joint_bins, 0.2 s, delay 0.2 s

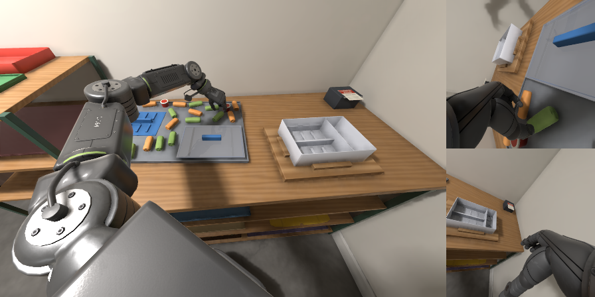R joints 15 132 17 108 -54 70 -154, 399 -316 389, 0 0 -100, 100 0 0, 81, tips 13 -10 103, 18 89 104, 3 90 105, -11 90 102, -24 88 86. L joints 92 59 -98 64 129 -59 -91, 615 383 66, 34 7 -94, -23 97 -1, 23, tips 12 -14 105, 13 -64 106, 5 -37 62, -8 -34 56, -18 -33 50. Torso joints 621. Base. Head 33 48. Camera 119 43 469, 56 36 -75, 54 -84 0

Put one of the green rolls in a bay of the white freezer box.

128 128 128 128 128 128 128 255 128 128 128 128 128 128 128 128 128 128 128 128 128 128 128 126 125 131 120 131 118 114 73 128 128 128 128 128 128 128 128 128 128 128 128 128 128 128 128 128 128 128 128 128
